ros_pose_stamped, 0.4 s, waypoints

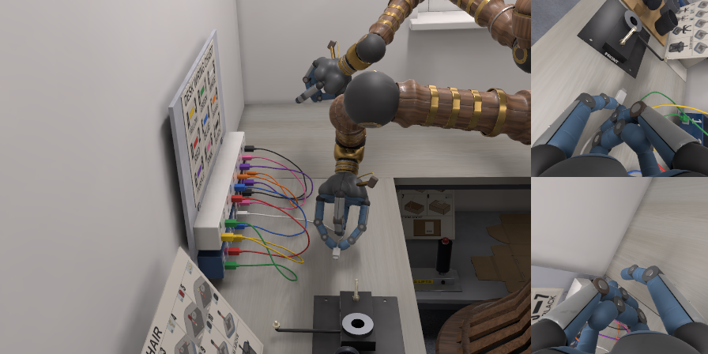R 732 -322 244, 73 -26 -63, -59 22 -78, 0, tips 0 27 136, 17 0 179, 0 -26 93, -17 0 178. L 590 202 69, 7 72 -69, 8 68 72, 0, tips 0 -27 137, 11 -9 175, 0 26 94, -12 -8 175. Base. Camera 508 1443 962, 17 -85 -49, -98 -17 -6
right_pose: {position: {x: 0.7319, y: -0.3224, z: 0.2437}, orientation: {x: -0.516, y: 0.741, z: -0.350, w: 0.248}}
right_gripper: {position: 0.0000}
right_thumb: {thumb_x: 0.0000, thumb_y: 0.0269, thumb_z: 0.1365}
right_index: {index_x: 0.0173, index_y: -0.0004, index_z: 0.1787}
right_middle: {middle_x: 0.0000, middle_y: -0.0259, middle_z: 0.0932}
right_ring: {ring_x: -0.0172, ring_y: -0.0002, ring_z: 0.1783}
left_pose: {position: {x: 0.5902, y: 0.2019, z: 0.0693}, orientation: {x: 0.050, y: 0.918, z: 0.394, w: 0.019}}
left_gripper: {position: 0.0000}
left_thumb: {thumb_x: 0.0000, thumb_y: -0.0266, thumb_z: 0.1365}
left_index: {index_x: 0.0109, index_y: -0.0089, index_z: 0.1748}
left_middle: {middle_x: 0.0000, middle_y: 0.0257, middle_z: 0.0937}
left_ring: {ring_x: -0.0120, ring_y: -0.0076, ring_z: 0.1751}
base: {forward: 0.0000, left: 0.0000, turn_left: 0.000}

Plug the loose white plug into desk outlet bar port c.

right_pose: {position: {x: 0.7315, y: -0.3216, z: 0.2425}, orientation: {x: -0.516, y: 0.741, z: -0.350, w: 0.248}}
right_thumb: {thumb_x: 0.0000, thumb_y: 0.0346, thumb_z: 0.1207}
right_index: {index_x: 0.0177, index_y: -0.0002, index_z: 0.1787}
right_middle: {middle_x: 0.0000, middle_y: -0.0246, middle_z: 0.1088}
right_ring: {ring_x: -0.0173, ring_y: -0.0002, ring_z: 0.1776}
left_pose: {position: {x: 0.6119, y: 0.2056, z: 0.0893}, orientation: {x: 0.095, y: 0.914, z: 0.393, w: 0.040}}
left_thumb: {thumb_x: 0.0000, thumb_y: -0.0339, thumb_z: 0.1217}
left_index: {index_x: -0.0085, index_y: -0.0102, index_z: 0.1610}
left_middle: {middle_x: 0.0000, middle_y: 0.0245, middle_z: 0.1086}
left_ring: {ring_x: 0.0067, ring_y: -0.0058, ring_z: 0.1624}
base: {forward: -0.0003, left: -0.0003, turn_left: 0.000}
